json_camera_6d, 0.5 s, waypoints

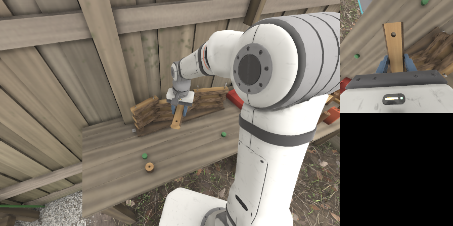R 44 -3 687, 0 67 74, -97 -18 15, 43. Base. Head 16 48. Camera 713, 0 -67 -74
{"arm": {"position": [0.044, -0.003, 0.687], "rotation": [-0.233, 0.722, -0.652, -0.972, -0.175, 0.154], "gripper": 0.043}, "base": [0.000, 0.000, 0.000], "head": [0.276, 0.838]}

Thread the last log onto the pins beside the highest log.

{"arm": {"position": [0.104, -0.075, 0.715], "rotation": [-0.583, 0.604, -0.544, -0.813, -0.434, 0.389], "gripper": 0.031}, "base": [0.000, 0.000, 0.000], "head": [0.274, 0.838]}
